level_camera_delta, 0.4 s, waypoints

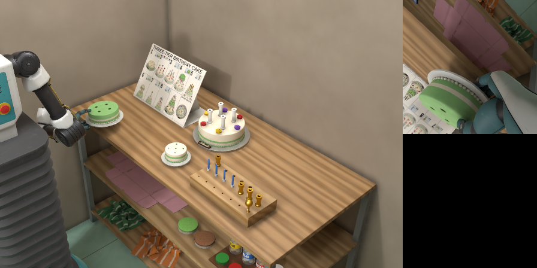R -526 1357 2117, 75 -14 65, 21 98 -3, 49, tips 16 19 124, 21 85 127, 4 82 126, -12 81 121, -28 82 109. Base. Camera 1443, 0 57 82, 100 0 0

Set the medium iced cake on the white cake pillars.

R497458519501486499485t495522495i500494500m501480496r500496500l500501500 B500500500
